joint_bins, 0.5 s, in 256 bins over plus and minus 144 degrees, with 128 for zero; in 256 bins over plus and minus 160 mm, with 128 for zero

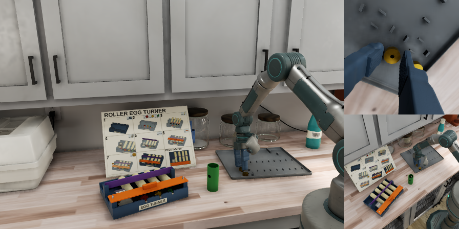R joints 12 51 90 -1 46 -94, 596 -124 31, -13 1 -99, -98 13 13, 31. Torso joints 416. Base. Camera -284 816 648, 83 -50 -26, -52 -85 -2

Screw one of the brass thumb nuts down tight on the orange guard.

128 129 128 128 127 128 89 128 128 128 128
